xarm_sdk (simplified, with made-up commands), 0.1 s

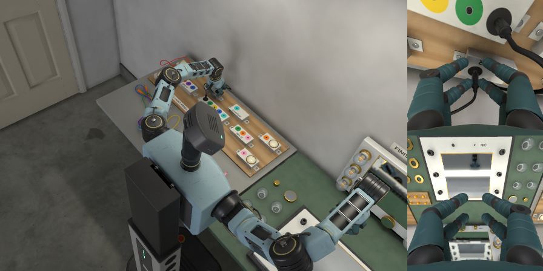R 322 -459 389, 0 0 -100, 0 100 0, 20, tips 19 -18 131, 19 18 131, -19 18 131, -19 -18 131. L 624 459 63, 27 9 -96, -33 94 0, 19, tips 19 18 131, 19 -18 131, -19 -11 128, -19 12 129. Base. Camera -430 -520 1500, 44 43 -79, 76 -64 7
right.set_servo_cartesian([321.5, -458.8, 389.0, 179.9, -0.1, -180.0])
right.set_gripper_position(153)
right.move_thumb(18.6, -17.9, 131.3)
right.move_index(18.6, 18.3, 131.2)
right.move_middle(-18.6, 18.3, 131.2)
right.move_ring(-18.6, -18.3, 131.2)
left.set_servo_cartesian([624.0, 459.4, 63.4, -179.9, 16.4, -160.7])
left.set_gripper_position(148)
left.move_thumb(18.5, 18.0, 131.2)
left.move_index(18.6, -17.6, 130.9)
left.move_middle(-18.6, -10.8, 128.3)
left.move_ring(-18.6, 11.7, 128.9)
base.move(0.0, 0.0, 0.0)

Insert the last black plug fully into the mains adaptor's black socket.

right.set_servo_cartesian([322.8, -457.9, 389.2, 179.9, 0.0, -180.0])
right.move_thumb(18.6, -18.1, 131.3)
right.move_index(18.6, 18.6, 131.4)
right.move_middle(-18.6, 18.6, 131.4)
right.move_ring(-18.6, -18.6, 131.4)
left.set_servo_cartesian([623.8, 460.5, 63.6, -180.0, 16.1, -160.7])
left.set_gripper_position(181)
left.move_thumb(18.5, 20.0, 131.2)
left.move_index(18.6, -20.6, 130.9)
left.move_middle(-18.6, -25.1, 132.3)
left.move_ring(-18.6, 24.4, 131.9)
base.move(-0.1, 0.3, 0.0)
